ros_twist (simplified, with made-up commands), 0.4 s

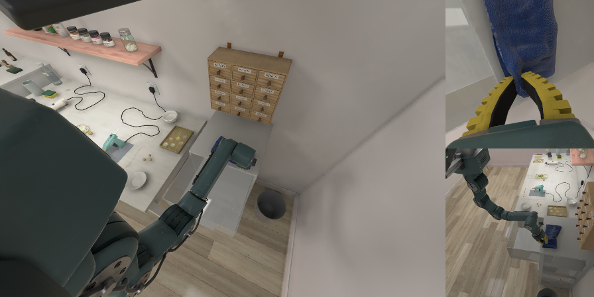R 125 461 916, -1 44 -90, -1 90 44, 5. Base. Head 113 54. Camera 171 67 1565, -23 53 -81, 92 40 0

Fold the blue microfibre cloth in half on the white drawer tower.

twist: {linear: {x: 0.003, y: -0.008, z: -0.015}, angular: {x: 0.11, y: -0.01, z: 0.00}}
gripper: {position: 0.006}
cmd_vel: {linear: {x: 0.000, y: 0.000}, angular: {z: 0.000}}
head: {pan: 0.00, tilt: 0.00}
